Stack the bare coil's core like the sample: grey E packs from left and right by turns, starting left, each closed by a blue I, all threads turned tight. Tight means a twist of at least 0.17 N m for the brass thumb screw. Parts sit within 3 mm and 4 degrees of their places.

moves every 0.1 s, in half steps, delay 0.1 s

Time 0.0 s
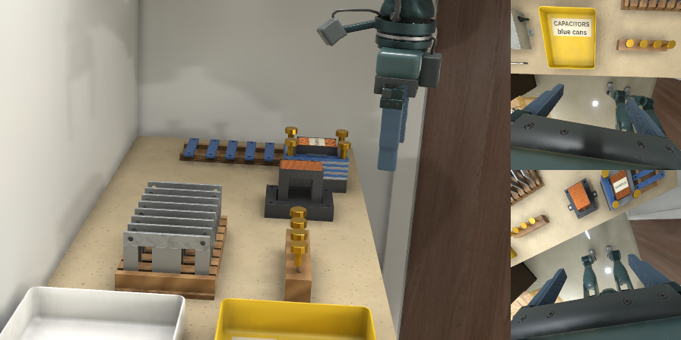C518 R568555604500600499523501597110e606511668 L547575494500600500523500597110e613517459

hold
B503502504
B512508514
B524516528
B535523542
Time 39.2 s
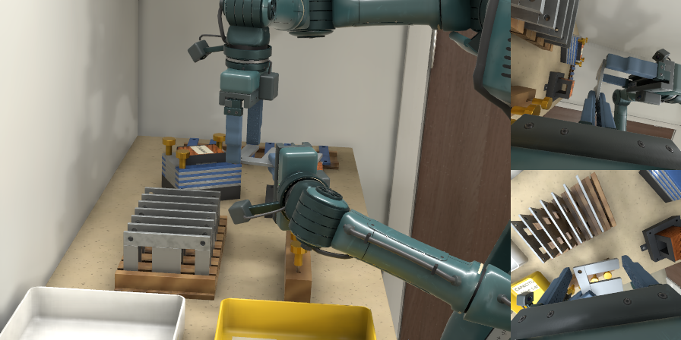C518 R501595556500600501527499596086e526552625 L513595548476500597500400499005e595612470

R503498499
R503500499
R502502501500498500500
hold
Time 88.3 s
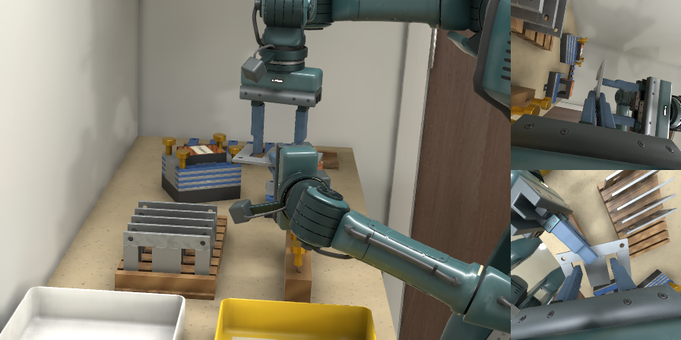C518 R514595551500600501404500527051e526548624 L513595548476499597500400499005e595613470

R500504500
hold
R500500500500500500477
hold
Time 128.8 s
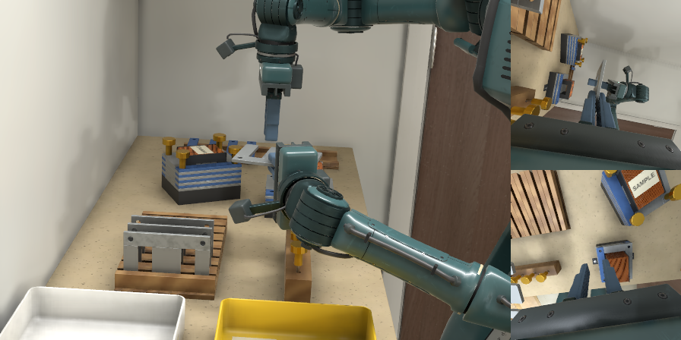C518 R511598592499600500486500599025e543553657 L513595549476500597500400500005e595613470

R504476396501416498500
R506480388501410498526
R507482387500408500500
R505486397500416500500
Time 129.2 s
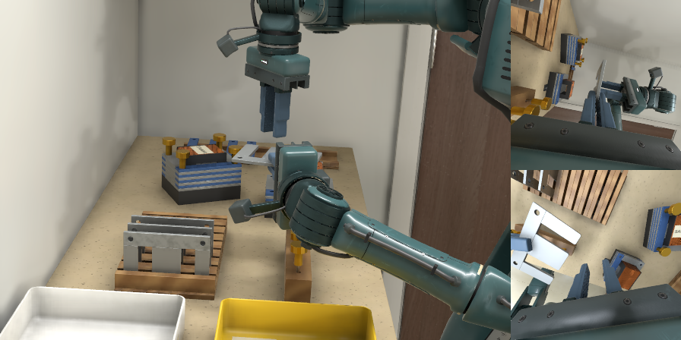C518 R512593573500600501437499578026e533553643 L513595548476500597500400500005e595613470

R505490411500428500500
R502496435500446500500
R502500460500468500500
R501502482498484499500
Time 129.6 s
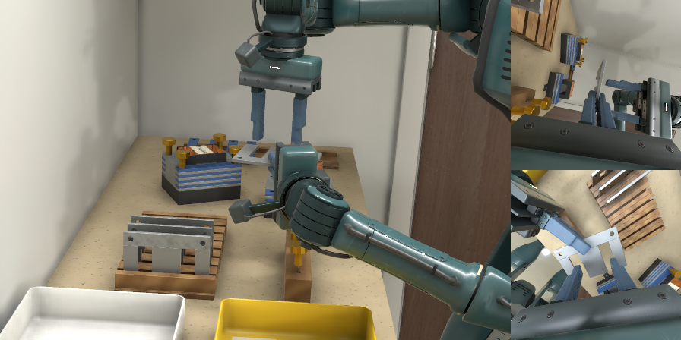C518 R513590554500600501406500535051e526551626 L513595548476500597500400500005e595613470

R501500494
R501500498
hold
hold
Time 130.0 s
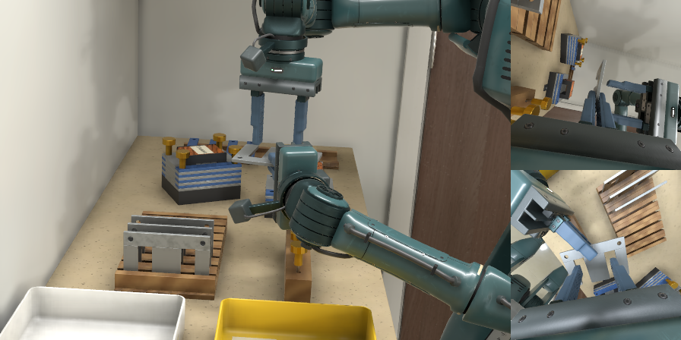C518 R513590551500600501404500528051e526551623 L513595548476500597500400500005e595613470

R500506500500500500500
R500512500500498500500
R502520501500496500500
R502522501500494500500e502506501
R500518500e501500503
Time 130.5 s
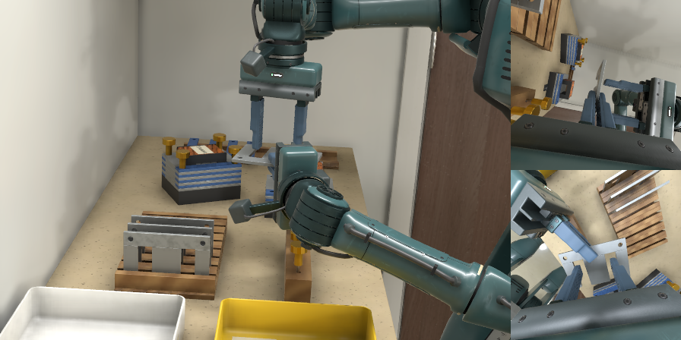C518 R513593551500600501404500527051e526553624 L513595548476500597500400500005e595613470

R500510500
hold
hold
R500500500500500500477
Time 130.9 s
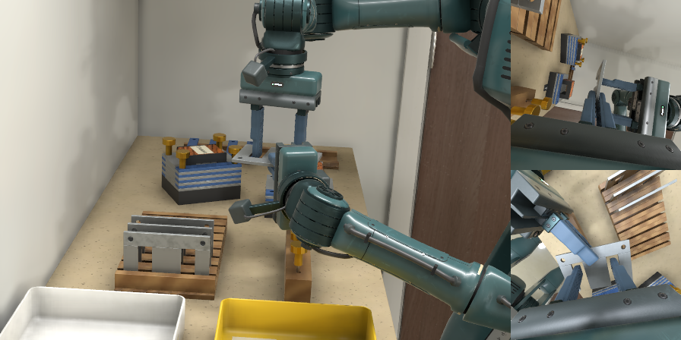C518 R513596551500600501403500525051e526553624 L513595548476500597500400500005e595612470

hold
hold
hold
hold
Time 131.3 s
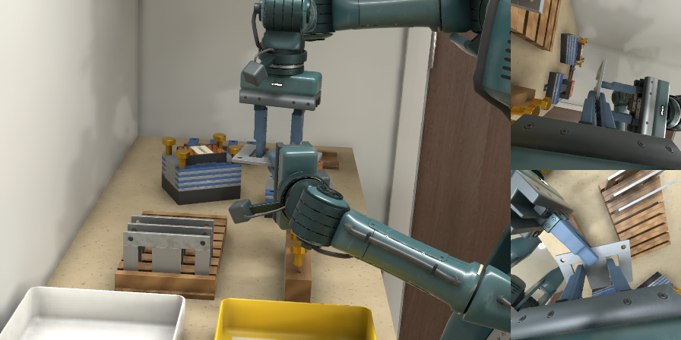C518 R513596551500600501403500525040e526553624 L513595548476500597500400500005e595612470

hold
L500500500502500501512
hold
hold
L502500501
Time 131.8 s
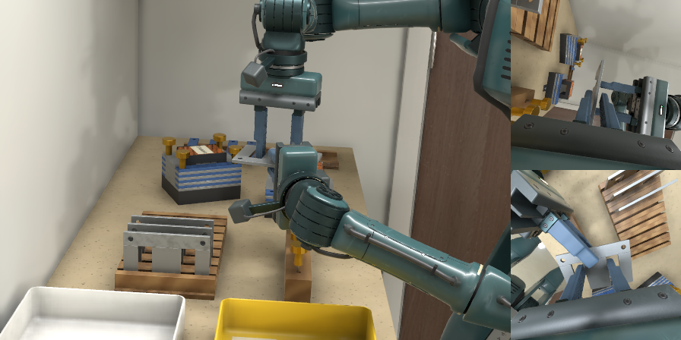C518 R513596551500600501403500525040e526553624 L513595548476499597500400499017e595612470

L503500495
R502496505 L505500487
R505500516 L505502475496500500500
R508504527500498500500 L502502464491500500500
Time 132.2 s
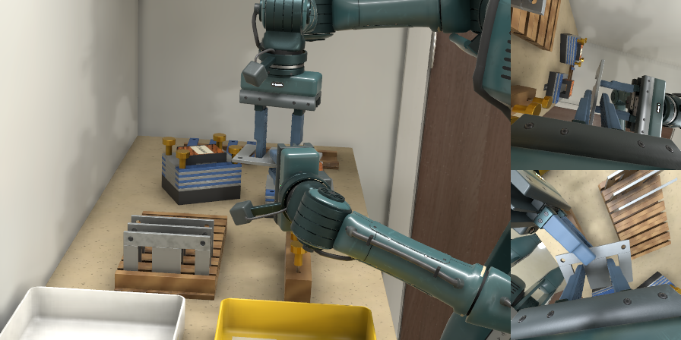C518 R514596552500600501403500525040e526553625 L514595547476499597500400499017e596612470

R514514540500496500500 L489504462480498503500
R520526555500492500500 L476504470464496507500
R526542568500486500500 L459506484448494507500
R530556577500482500500 L446508495438492508500
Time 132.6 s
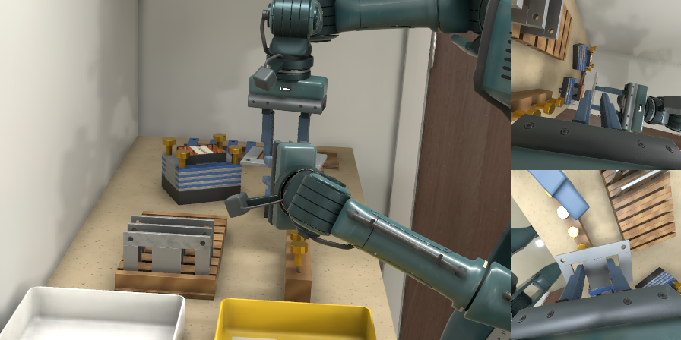C518 R517600562500600500402500520040e529555633 L510596540474518595503402519017e593609462

R531568575500480500500 L436512499430492511500
R528572569500482500500 L436518499427490511500
R523566552500486500500 L437522497430490511500
R517556535500490500500 L438528495430490511500
